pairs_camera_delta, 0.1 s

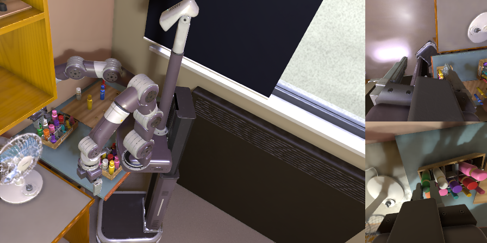R -784 16 1629, -22 69 69, 41 -58 70, 21. L -373 245 1194, -23 70 68, -67 -62 41, 94. Base. Camera 1426, 21 -69 -69

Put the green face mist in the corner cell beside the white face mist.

R: position x=+0 y=+3 z=+2 rotation rx=+0.0 ry=+0.1 rz=-0.1 grip=+15 | L: position x=+0 y=+0 z=+0 | base forward=+0 left=+0 turn_left=+0.0
